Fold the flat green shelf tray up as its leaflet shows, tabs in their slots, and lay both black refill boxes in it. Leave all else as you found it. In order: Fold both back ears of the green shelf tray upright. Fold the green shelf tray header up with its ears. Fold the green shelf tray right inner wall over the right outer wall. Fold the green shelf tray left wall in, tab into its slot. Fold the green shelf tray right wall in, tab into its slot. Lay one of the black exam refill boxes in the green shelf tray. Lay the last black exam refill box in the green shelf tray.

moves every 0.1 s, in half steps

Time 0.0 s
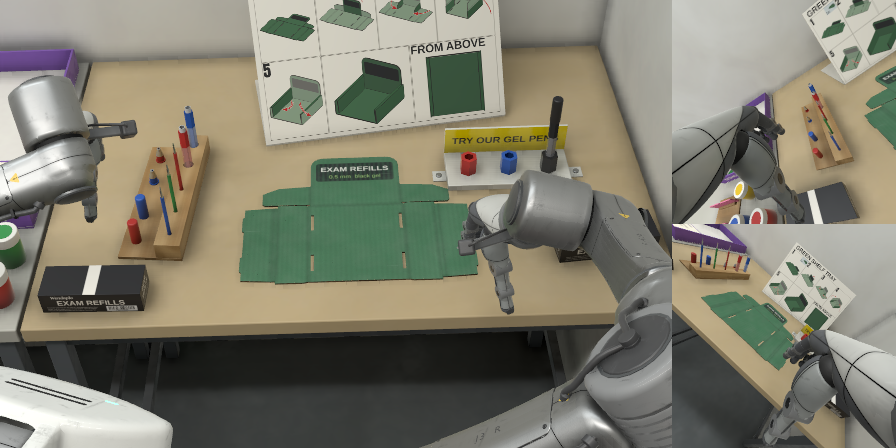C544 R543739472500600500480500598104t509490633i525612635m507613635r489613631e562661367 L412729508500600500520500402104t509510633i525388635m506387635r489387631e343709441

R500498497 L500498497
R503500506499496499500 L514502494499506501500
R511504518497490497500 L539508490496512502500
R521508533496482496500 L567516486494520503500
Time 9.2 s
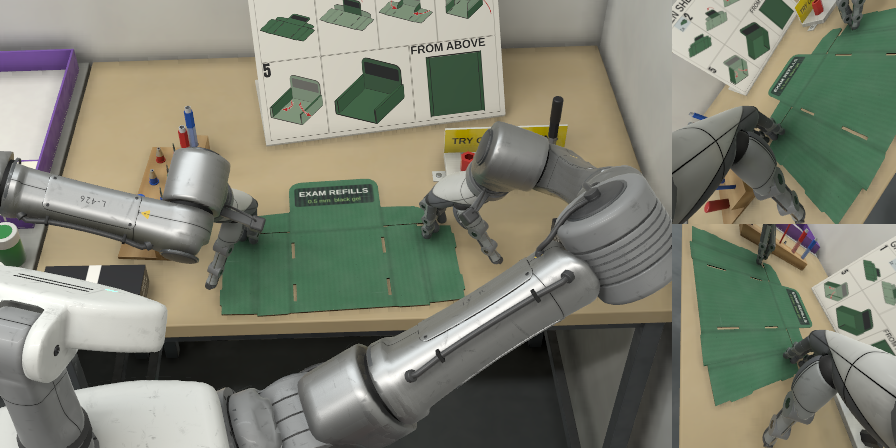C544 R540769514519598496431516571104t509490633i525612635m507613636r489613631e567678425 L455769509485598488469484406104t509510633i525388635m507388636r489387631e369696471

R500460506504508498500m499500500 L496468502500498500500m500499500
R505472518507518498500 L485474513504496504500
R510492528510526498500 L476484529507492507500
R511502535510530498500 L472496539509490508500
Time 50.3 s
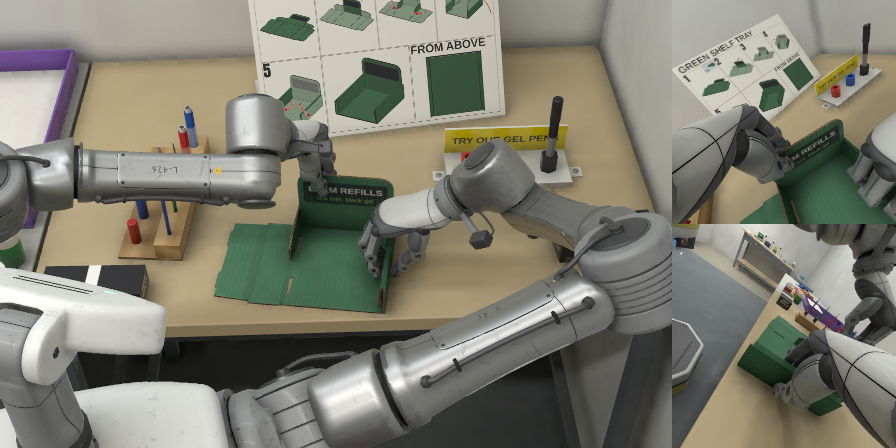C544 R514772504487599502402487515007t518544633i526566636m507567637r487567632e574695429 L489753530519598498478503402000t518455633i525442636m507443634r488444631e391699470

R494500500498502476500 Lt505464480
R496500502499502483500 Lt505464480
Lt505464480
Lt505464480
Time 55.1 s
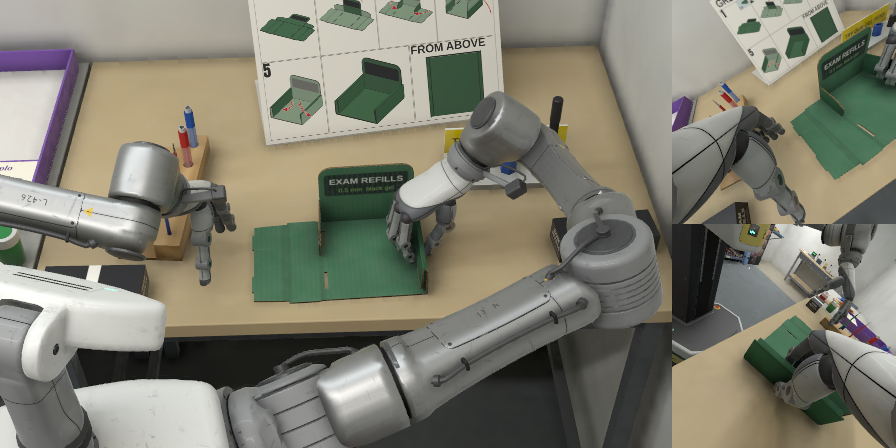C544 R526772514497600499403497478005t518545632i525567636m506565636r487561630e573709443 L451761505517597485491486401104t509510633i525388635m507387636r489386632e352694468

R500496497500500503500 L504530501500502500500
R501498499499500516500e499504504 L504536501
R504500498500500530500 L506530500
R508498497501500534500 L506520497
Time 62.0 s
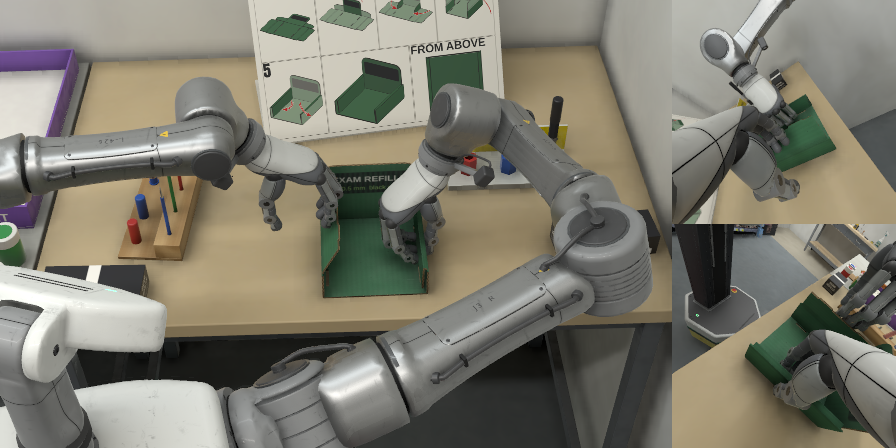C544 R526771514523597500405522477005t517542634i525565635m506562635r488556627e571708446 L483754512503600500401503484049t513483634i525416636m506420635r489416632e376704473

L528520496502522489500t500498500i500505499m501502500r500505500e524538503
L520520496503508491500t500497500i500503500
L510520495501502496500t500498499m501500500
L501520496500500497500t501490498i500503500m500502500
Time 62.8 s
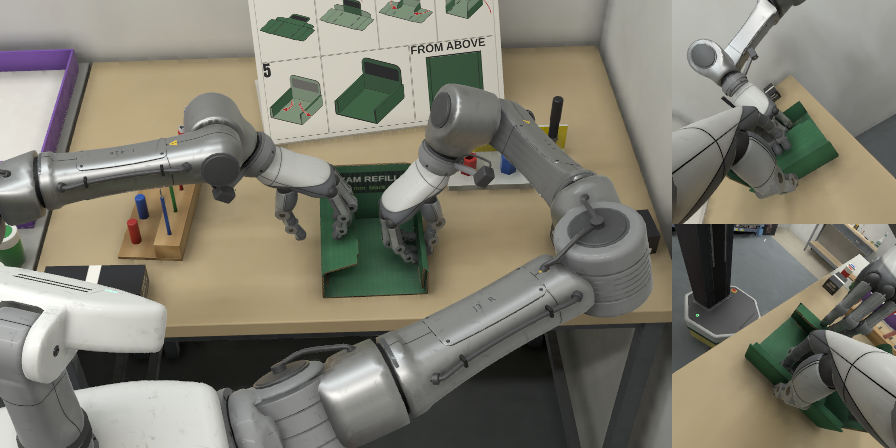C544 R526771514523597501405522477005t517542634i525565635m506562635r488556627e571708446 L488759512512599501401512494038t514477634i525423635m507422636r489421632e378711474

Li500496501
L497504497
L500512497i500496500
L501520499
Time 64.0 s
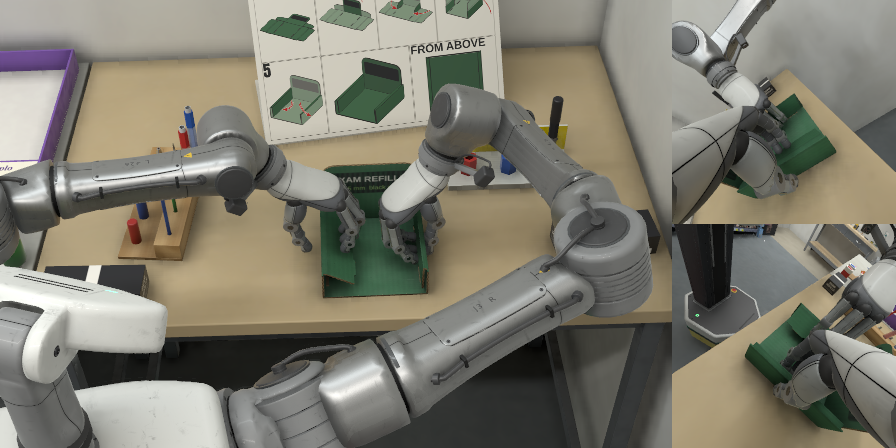C544 R526771514523597501405522477005t517542634i525565635m506562635r488556627e571708446 L490765512509600501401509494041t514477634i525421635m507420636r489421632e381714473

L496506499t500498500i500502500m500501500r500503500
L500512500500498508500t501494500i500506500r500507500
L503518500499498513500t501491500i500509500r500509500
L501522499499498516500t502490500i499499500r500507500
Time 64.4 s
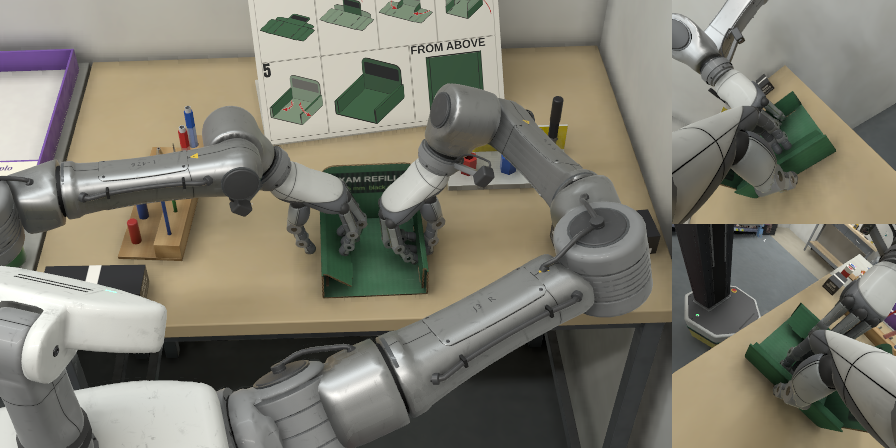C544 R526771514523597501405522477005t517542634i525565635m506562635r488556627e571708446 L491767512505600501400505493033t515472634i525426635m507421636r489427632e384714473

L496522499499498516500t500498499i499501499m500502499r500502499
L491520497499498513500t500498498i499502499m500503499
L489516498t500497498i500506499m500505499r500502499
L490510499500500506500t500496499i500505500r500500501
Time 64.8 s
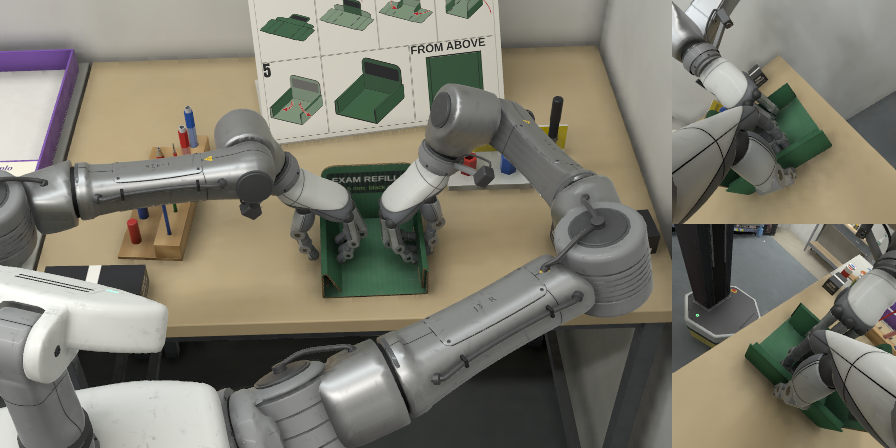C544 R526771514523597501405522477005t517543634i525565635m506562635r488556627e571708446 L490770512497600500400498493025t516467633i524427635m507424635r489428631e388714473

Lt500497500r500500501
Lt499499500
Lt499499500r500502499
Lt501495502i500508501m500509501r500509500
Lt504477494i500503500m500504500r500503500
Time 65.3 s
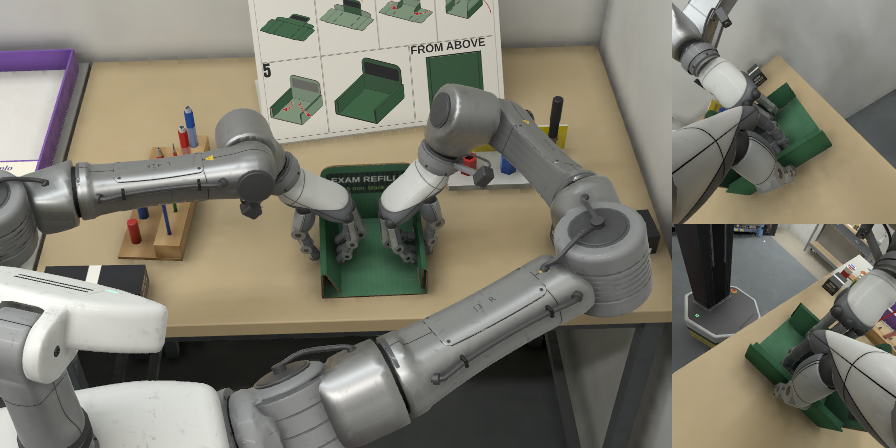C544 R525771514522597501405522477005t517543634i525565635m506562635r488556627e571708446 L490770512497600500400497494022t516465633i525428636m507426635r489428632e388714473

L493506499t506468487i500514497m500512498r500515495
Lt507467484i499517495m499516493r499516494
Lt506469485
Li498515496
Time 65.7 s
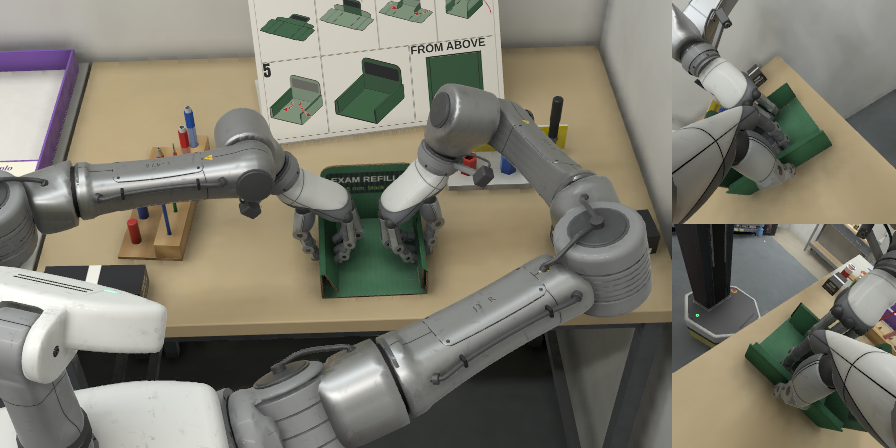C544 R525771514522597501405522477005t517543634i525565635m506562635r488556627e571708446 L490770512497600500400497494016t516463634i526431636m507430635r488432631e388714473

Lt506468485m499512495r500512496
Li498512497
Lt506469485i499510497m500508497
hold
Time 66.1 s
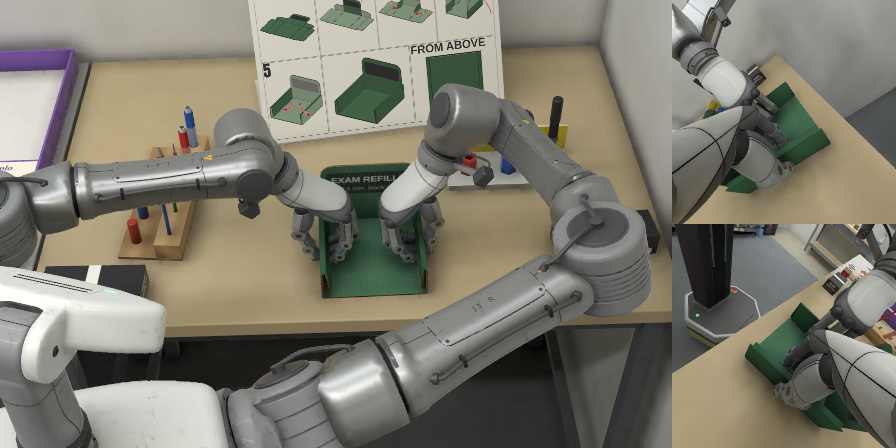C544 R525771514523597501405522477005t517542634i525565635m506562635r488556627e571708446 L489771512496600500400496494008t517460632i525436635m506435633r487436630e388714473

hold
hold
hold
R499500499499502504500 L494500503500496500500
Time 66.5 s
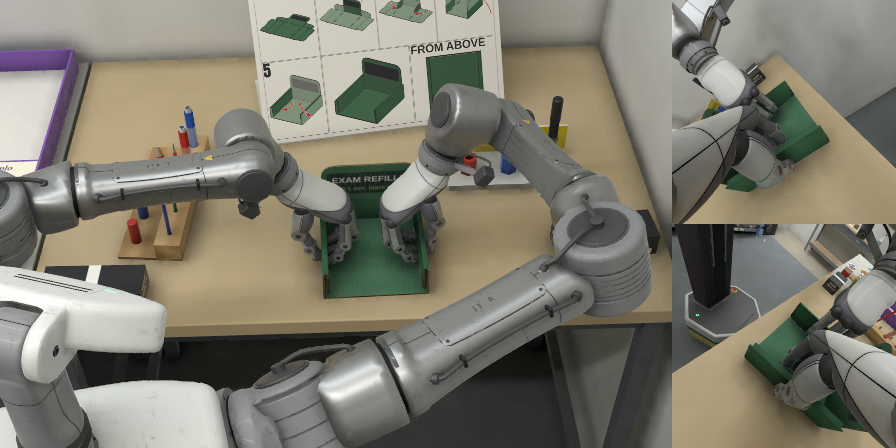C544 R526771514523597501405522477005t517542634i525564635m506562635r488556627e571708446 L489771512496600500400496494004t518457632i526437634m506436633r487437630e388714473

R500500500499502510500 L488500508
R500498503499504516500 L479500514
R499498504501504520500 L472500521501496501500
R491498513501506517500 L467500524501494501500e487498502
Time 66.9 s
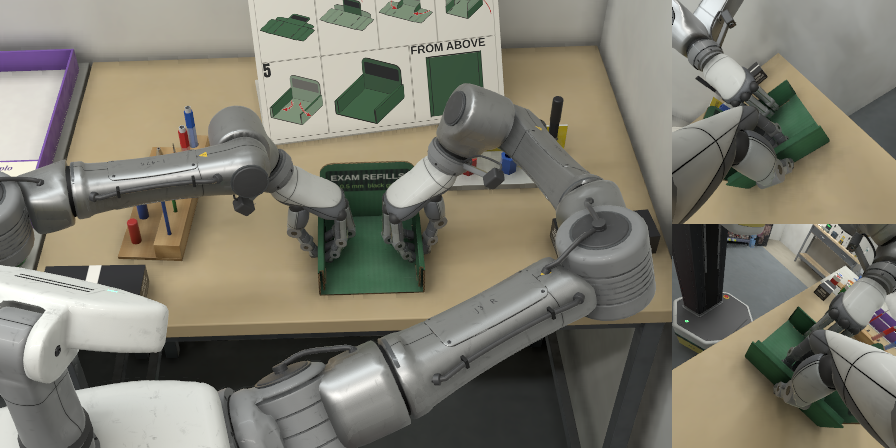C544 R525771515511599499403511479005t518544633i525567636m506563636r488558628e572709445 L487771514496600500400496494004t518455631i526435635m507434634r487434631e386714473

R484498523500510511500t504520492 L465500523e487496502
R473498532500512506500t504519492i499488496m500494497r501490495 L465502523500494503500t505476488
R467498535501512501500t504518492 L468502522500492503500r501511496
R470498529501510501500i498490497r501488494 L472500518
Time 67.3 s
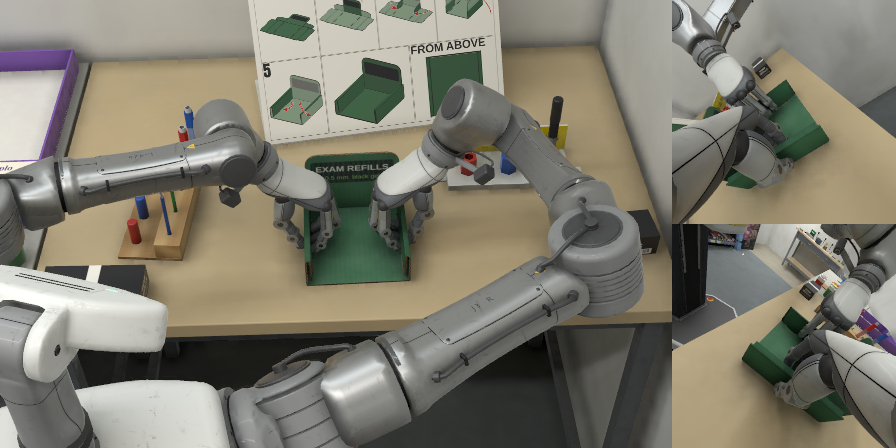C544 R519771521506600499401506486005t517544633i526565635m507564636r488560628e570713450 L481771519496600500400496491004t518455631i526435635m507434634r487434631e383714473

R477498519500508500500t504520491i498492497m500495498 L479500511t505476487
R488498510 L489500503i498510496
hold
hold
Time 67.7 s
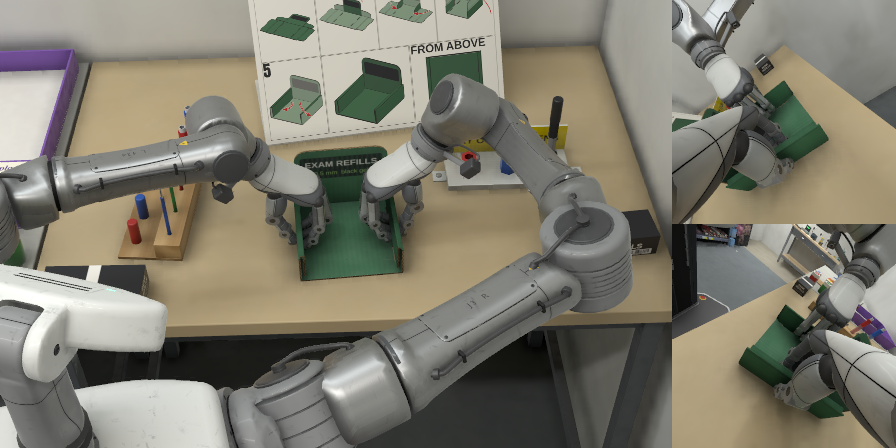C544 R516771524506600499401506488005t517542634i525563634m507563635r488560628e568714453 L479771521496600500401496490004t518455631i526435635m506434634r488435630e382714473

L499500499500498500500
R500498497501502501500t503516494i499496499m500497499r500491496 Lt504481491i499508497m500505498r500507498
R500500497502502504500t501506498i500498499m500499499r500497499 L497502497500498497500t501493497i500502499m500502499r500502499
R500502497500502506500t500499500i500501500m500501500r501500500 L497504497t500501500i500499500m500499500r500499500
R500502497502502507500r500501500 L497504497501498496500
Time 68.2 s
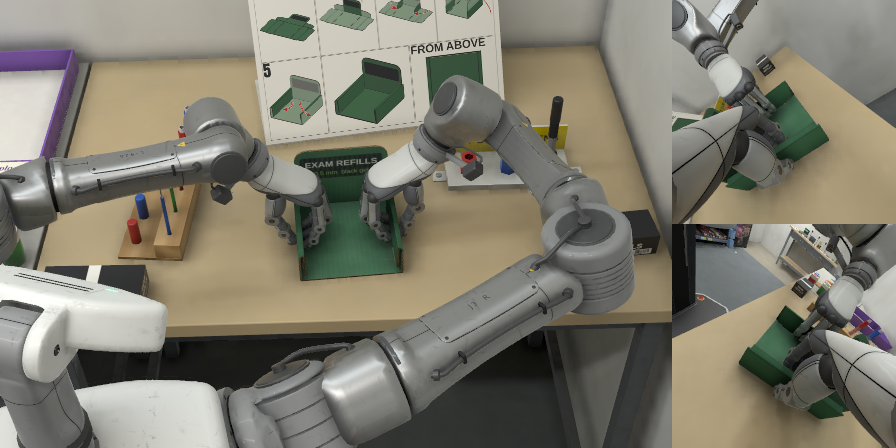C544 R516771524504600499401504488007t517541634i525563635m507563635r488561629e569714453 L479771521497600500401497490006t518456631i526434634m507434634r487434631e381715474

R501500499502502507500i500501500m500501500 L497502497500500494500i500499500m500499500r500499500
R499498499502504504500t500500499i500501500m500501500r500501500 L499500499t500500499i500499500m500499500r500499500
R499498499500506500500t500498500i500503500m500503500r500502500 L501496499t500502500i500497500m500497500r500497500
R497494497500506500500t499492500i500508500m500507500r500507501 L503492497t498511501i500492500m500493500r500493500
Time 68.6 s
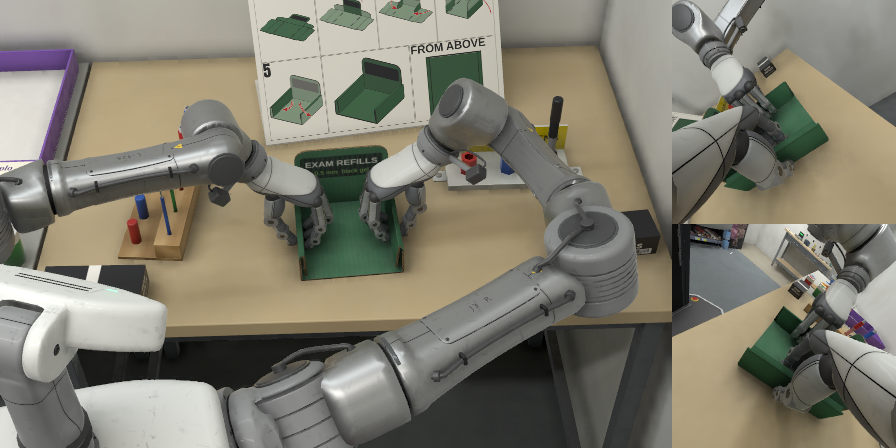C544 R516771524501600500400501491012t517538634i525566635m507565636r488564629e570714451 L479771521500600500401500490010t517458631i526432635m507432634r487432631e380716474

R497488497500506500500t498487500i500511500m499511499r500513501 L503488497t497517502i499490500m500490501r501491500
R499476499t498484499i500511501m499514499r501514502 L503476497t497514502i499493500
R500464497t498489500m499511499r500511501 L500464497i499497501m500497501
R500454497t500497500r500504501 L497454497
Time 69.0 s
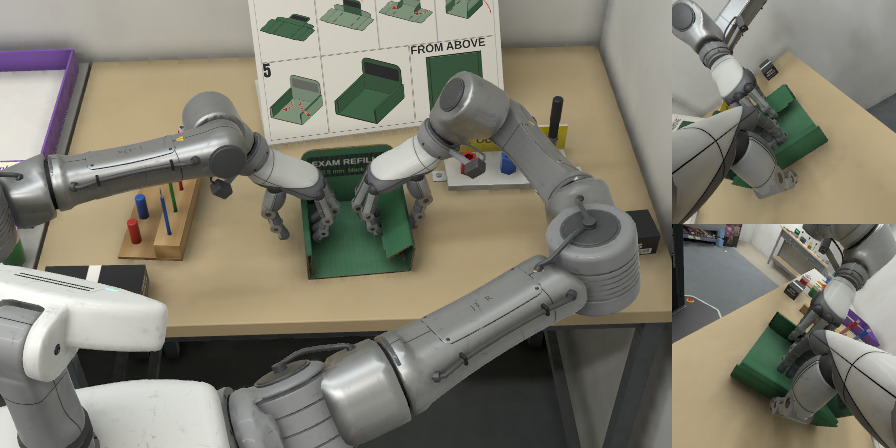C544 R516767524501600500400501494042t514522634i525578636m506580635r489579631e570712450 L480767521500600500401500490035t515474633i525423635m507423635r488423631e381713473

R503450497i500498500m500501501r500499500 L493450496t500501501
R510460498m500497501r500501500 L484460496r500500501e494474497
R518472498i500499500r500501500 L477472495e483482498
R524486501i500499500m500499500r500501500 L473486494
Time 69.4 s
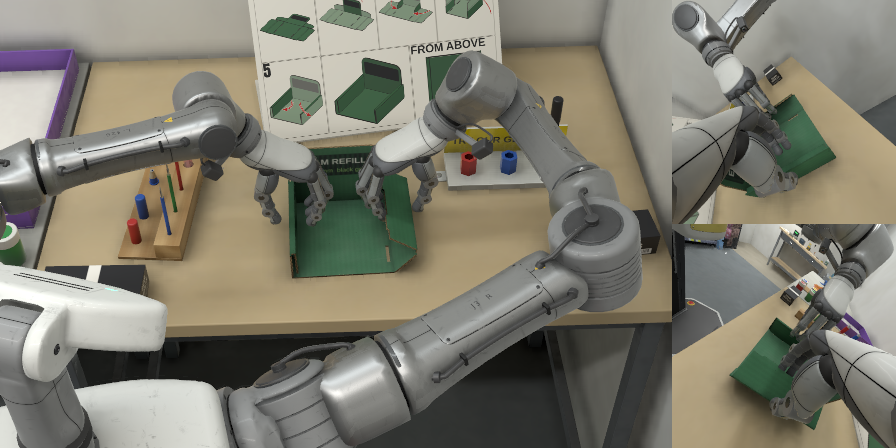C544 R518759524501600500400501493039t514523634i525577636m506580635r489580631e570710450 L477759520500600500401500490036t514475634i525423636m507423635r488423631e378708473

R524500501t500507499i499496499m500499499 L472500495
R517514499t501515497i499491498m500497499r500499500 L481514496
R506520497t501519496i499489498m500495499r500498500 L494520497
R500516497t499495501i500504501m500498501r500498500 L500518497
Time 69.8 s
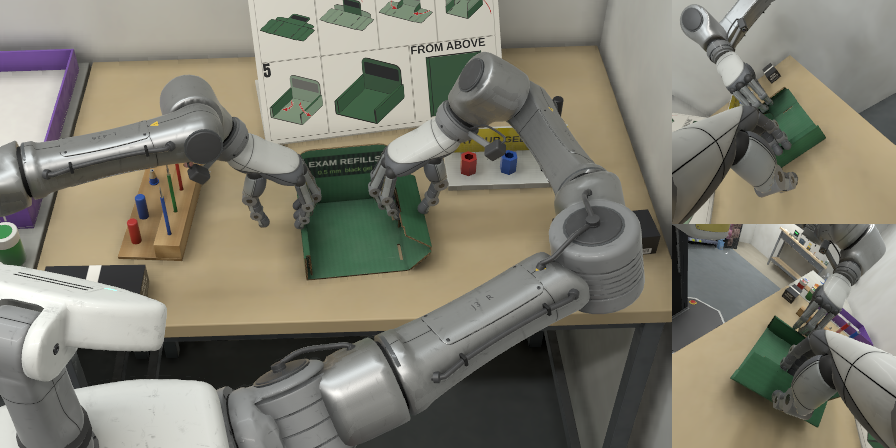C544 R522761525501600500400501493021t516535632i524569634m506577634r489579631e570710449 L474761520500600500401500490035t514475634i525424635m507424635r488423632e374710474

R497512497r500498500 L500514497
R494512497t498487502i501508501 L501514499m500499501
R493506499t499492501 L504512498
Rt499495501 L504512498i500496500m500497502
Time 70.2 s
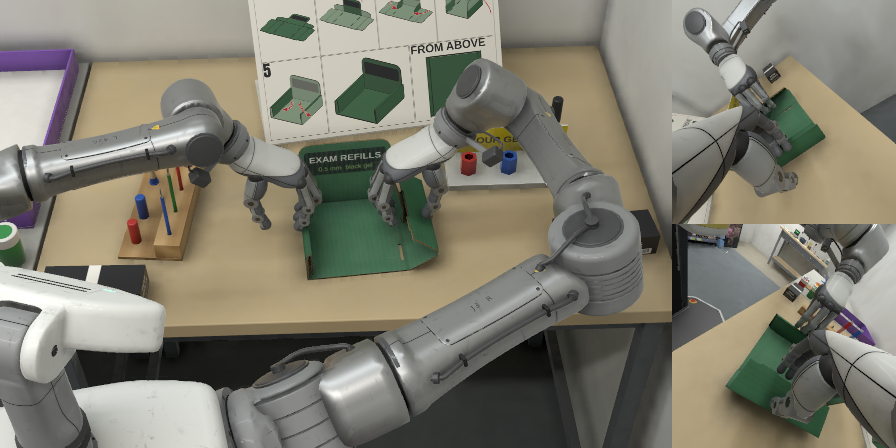C544 R521763525501600500400501494038t514523634i525577635m506577636r489577631e570711449 L474762520501600500401501490032t514475634i525427635m506426634r488423632e374711474

Li500495501m500496503
Rt500499501 Li500493501m500494503
Rt500501500 Lm500493503r500499500
Rt500502500 Li500492502
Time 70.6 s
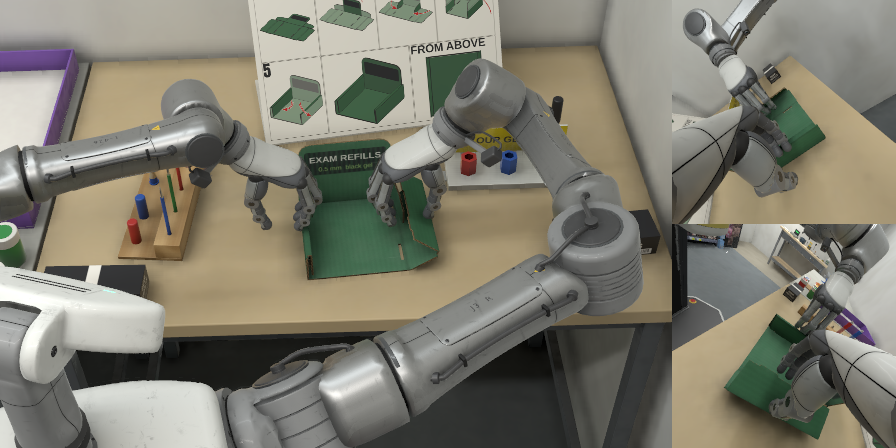C544 R521763525501600500400501493040t514521635i525577635m506577636r489577631e570711449 L474762520501600500401501490032t514475634i524427635m506427634r488423632e374711474

Rt501503500 Li500491502m500492504
R500502500t501503500 Li501490502m500491504
Rt501504500 Lm500491504
Rt501504499 Li501490501
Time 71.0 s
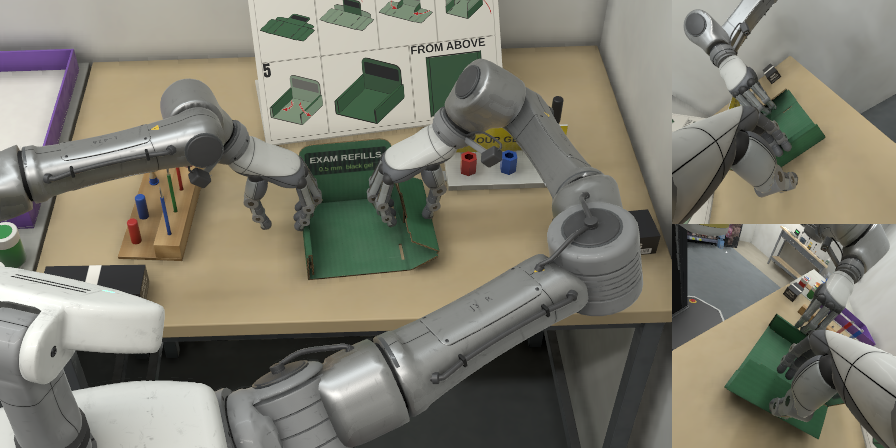C544 R521763525501600500400501493038t514522635i525577635m506577636r489577631e570711450 L474761520501600501401501490033t514475634i525426635m506426635r488423632e374711474

Rt501504499 Li501490501m500490504
Rt501504499 Li501489501
Lm500489504
R500498500500500508500 Li501489501
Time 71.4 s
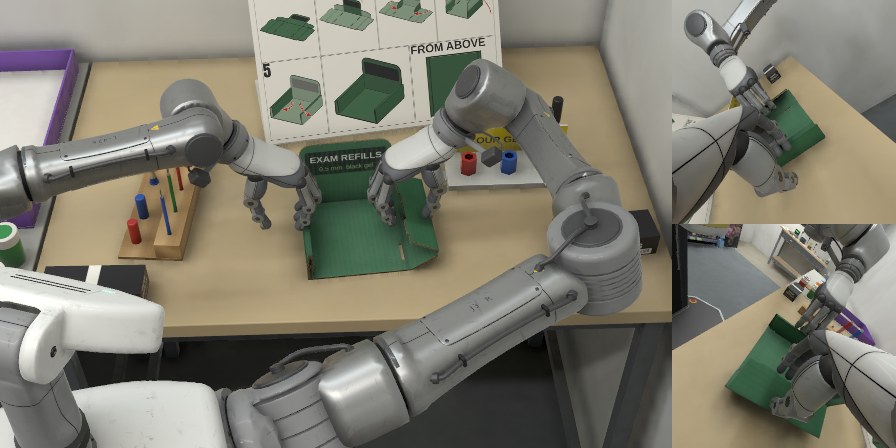C544 R521763525500600500400500493038t514523634i525577635m506577636r489577631e570711450 L474761520501600501401501490034t514475634i525425635m506425635r488423632e374711474

R504496498499498524500t501504500
R508494500497498535500 Li501489501m500489503
R508494500497500538500
R514496502497500538500t501505499 Li501489501m500488503
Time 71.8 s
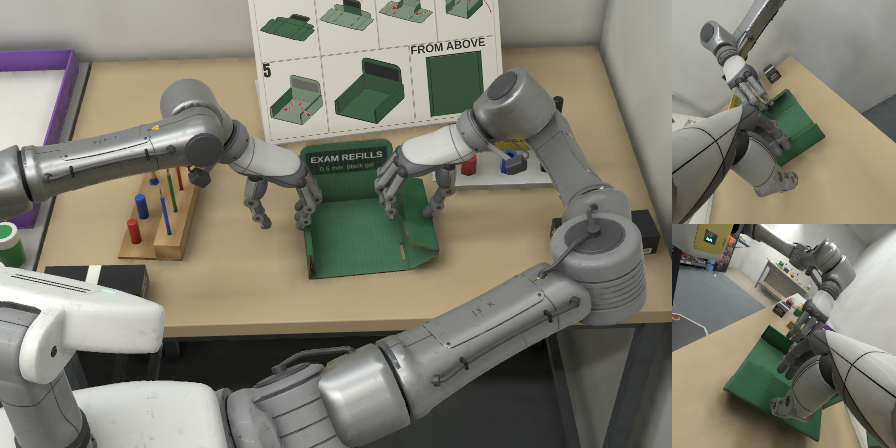C544 R522761525476597499403476493038t514523635i525577635m506577636r489577631e571714448 L474761520501600501401501490035t514475634i525424635m506424635r488423632e374711474

R523498505497500538500t501506499 L503514497i501489501
R524500506498500531500t501505499
R519506504499500518500
R508506500 Li501493501
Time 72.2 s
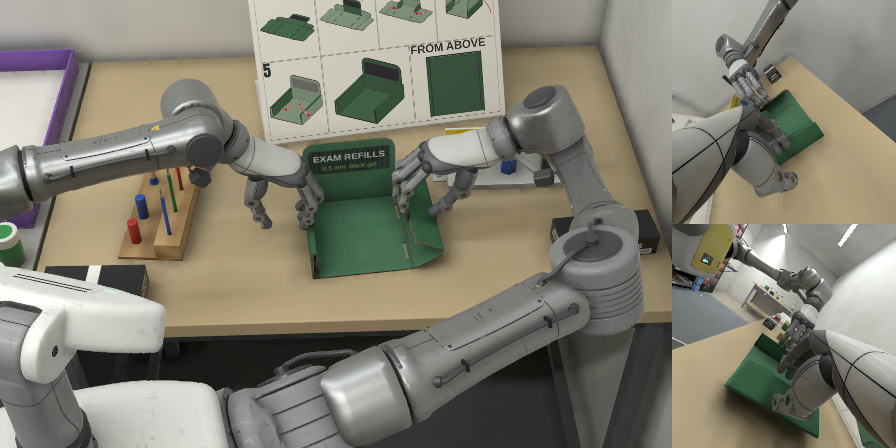C544 R526761526459591497409459493033t515528633i525577635m506577636r489577631e571719449 L474761520501600501401502490038t514475634i525420636m506421636r488423632e374711474

Li501494501m500493503
R499502499499500501500t500499500
L501514496499500504500i501496500m500494502
Rt500498501 Lm501495502
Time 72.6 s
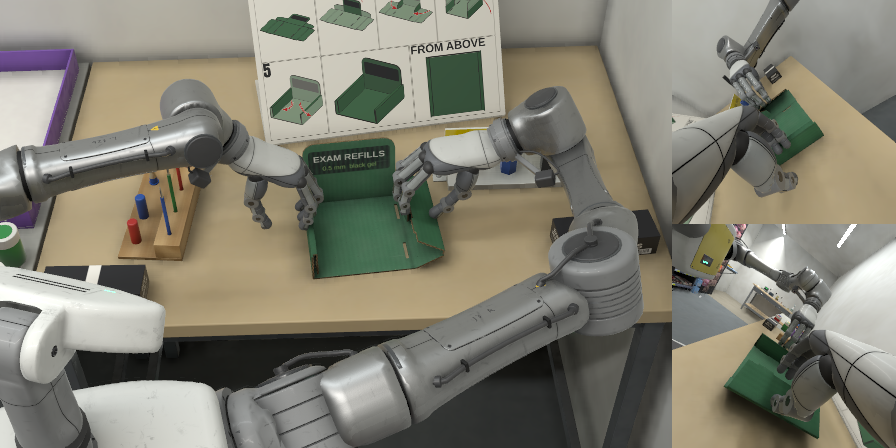C544 R526762526459591497409458493034t515527633i525577635m506577636r489577631e571720449 L474761520502600501401502489038t514475634i525420636m506421636r488423632e374711474

Li501497500
Rt500498501 Li501498500m501495502
Lm500496502
Rt500499500 L501514496i500499500
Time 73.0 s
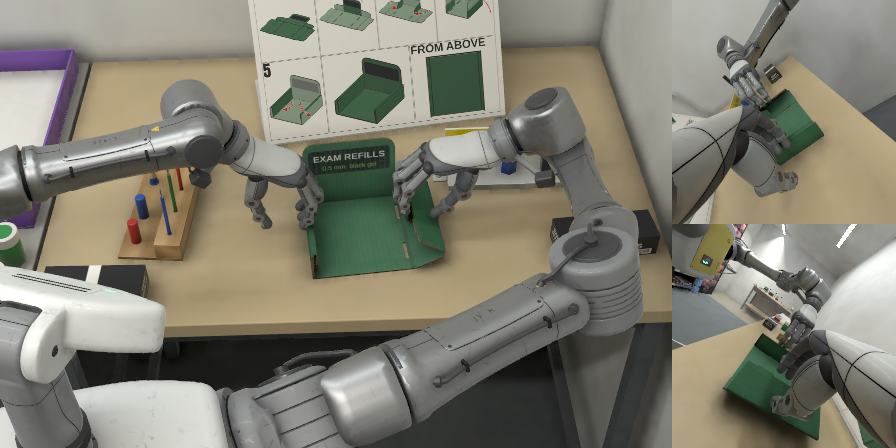C544 R526762526459591497409458493036t514525634i525577635m506577636r489577631e571720449 L475761520502600501401502489038t514475634i525421635m507421636r488423632e374711474

Lm500497502
Rt500499500 Li500499501
Li500500501
R500496500
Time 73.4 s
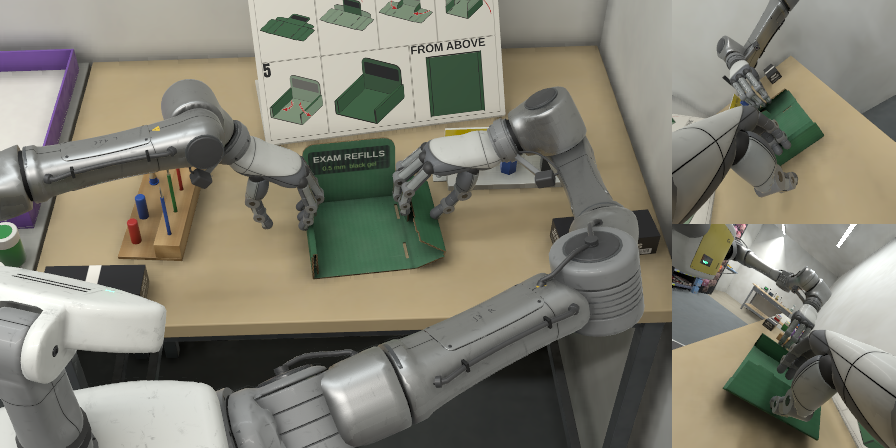C544 R526762526458591497409458493036t514525634i525577635m506577636r489577631e571720449 L475761520502600501401502489037t514475634i525422636m506422636r488423632e374711474

R500488500 Lm501497502
R501480501
R504482501 Li500499500
R508490500 Li500500499
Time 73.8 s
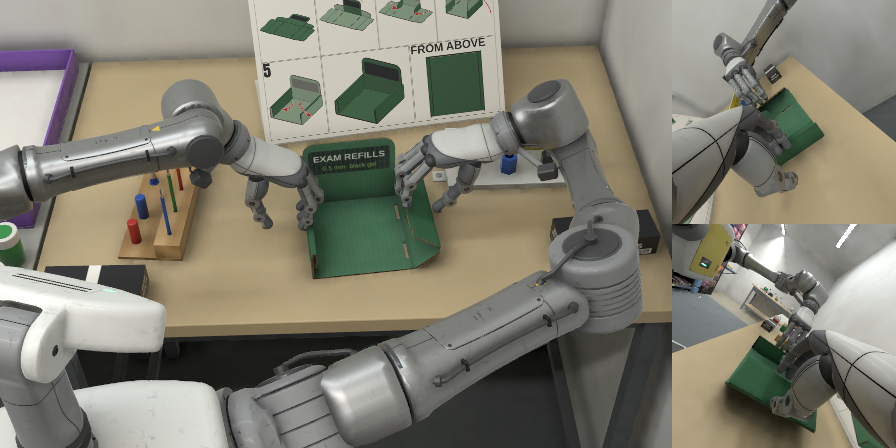C544 R527759527458591497409458493036t514525634i525577635m506577636r489577631e571719449 L475761520502600501401502489036t514475634i525423636m507423636r488423632e374711474

R511504500
R511514500
R504518498
R497516497i500499500 Li500501500m500496502
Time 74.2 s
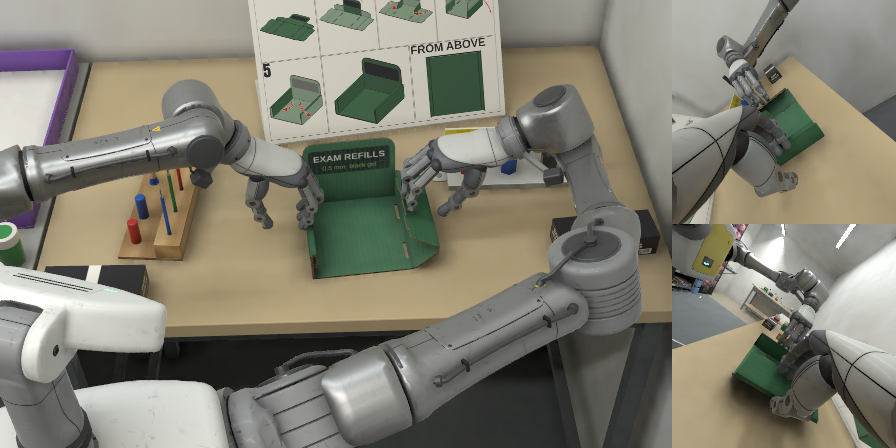C544 R529762527458591497409458493036t514525634i525577635m506577636r489577631e571720449 L475761521501600501401502489035t514475634i525423635m507424635r488423632e374711474

R496508499
hold
R499500499m501500500
hold
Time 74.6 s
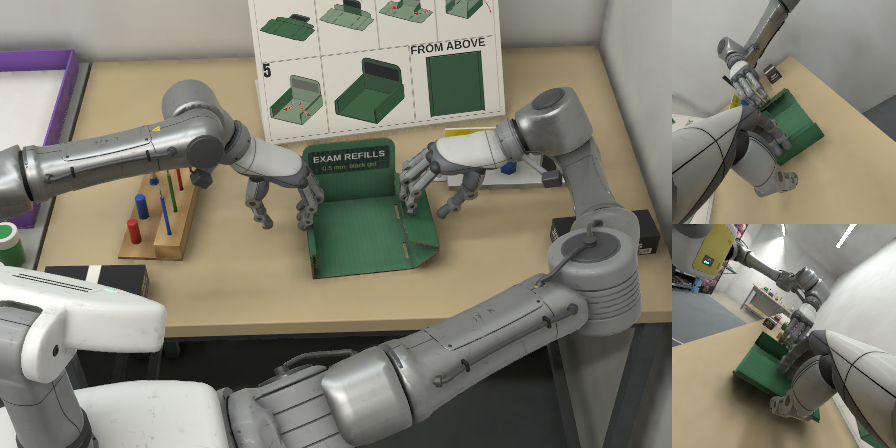C544 R529762527458591497409458493036t514525634i525576635m506577636r489577631e571721450 L475761520501600501401502489035t514475634i525424635m506424635r488423632e374711474

hold
R499498501t500501500m500499500
R501498520t501504500i500496500m500496500r500497500 Lm501496502
R500498538t500505499i500498499m500498499r500495500
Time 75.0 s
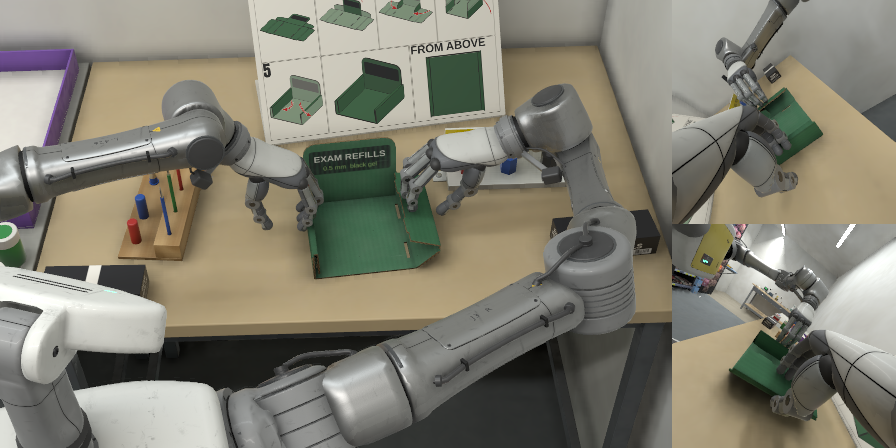C544 R529762530458591497409458493032t515527634i525574635m507574635r489576631e570722451 L475762520501600501401501490036t514475634i525424635m507422636r488423632e374711474

R496504534t501517496i499491498m500495498
R489508517t503529490i498485495m499492497 Lm500498500
R485502502501500499500t503530488i498482495m499491497r500496500
R481498496t501519493i499488497m499493499r500496500 Lm500499500
